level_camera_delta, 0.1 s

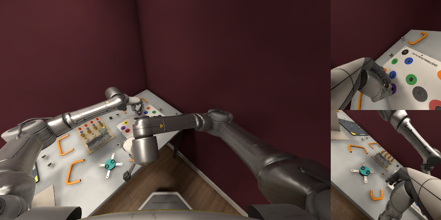R -146 541 202, 4 100 3, -78 1 63, 104, tips 9 -10 133, 25 112 135, 7 113 135, -11 113 131. L -196 601 544, -2 100 4, -76 1 -65, 11, tips 16 -38 135, 25 -65 135, 6 -64 135, -11 -47 60. Base. Camera 1458, 0 73 68, 100 0 0

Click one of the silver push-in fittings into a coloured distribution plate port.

R500500500 L501508500500500500489t499488496i499504499m500505498r500501500 B500500500
